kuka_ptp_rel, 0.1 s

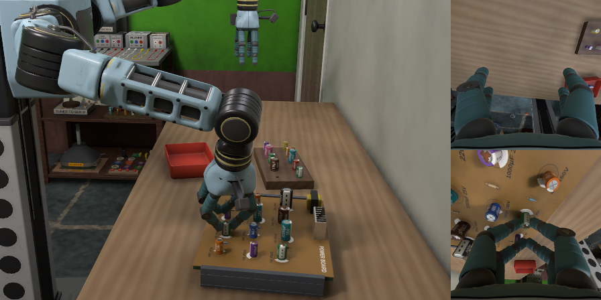R joints 99 78 -114 70 -64 83 -22, 428 -502 62, -6 34 -94, -99 -16 0, 8, tips 18 -12 129, 19 12 130, -19 5 127, -19 -4 127. L joints 108 34 -96 77 -77 97 -47, 543 176 232, 0 0 -100, 0 -100 0, 112, tips 19 66 131, 19 -66 131, -19 -66 131, -19 66 131. Torso joints 632. Base. Camera 360 -1288 480, 8 93 -35, 100 -8 2

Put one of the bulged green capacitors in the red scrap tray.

R: PTP_REL {A1 0.83, A2 0.49, A3 0.47, A4 0.54, A5 -0.54, A6 1.05, A7 0.53}
R: GRIP(0.0)
L: PTP_REL {A1 0.03, A2 0.13, A3 0.01, A4 0.17, A5 0.00, A6 -0.01, A7 0.04}
